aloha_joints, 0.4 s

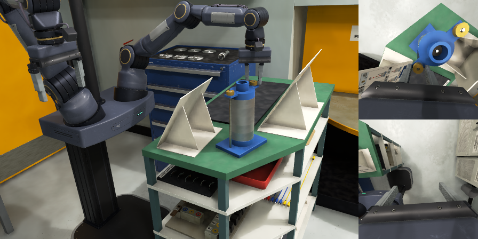R joints 11 -3 -5 90 -19 87 -16, 343 -401 1217, 0 0 -100, 0 -100 0, 110. L joints -5 56 7 38 -25 89 123, 648 184 1095, -1 0 -100, -92 -39 1, 35. Torso joints 588. Base. Camera 1024 -864 1453, -52 75 -42, 84 54 -7
[-0.090, 0.982, 0.123, 0.669, -0.444, 1.559, 2.153, 0.31, 0.198, -0.055, -0.087, 1.578, -0.340, 1.519, -0.283, 1.00, 0.588, 0.000, 0.000, 0.000]

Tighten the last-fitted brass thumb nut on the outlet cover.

[-0.136, 0.976, -0.019, 0.676, -0.327, 1.534, 2.938, 0.00, 0.198, -0.055, -0.087, 1.579, -0.340, 1.519, -0.283, 1.00, 0.588, 0.000, 0.000, 0.000]
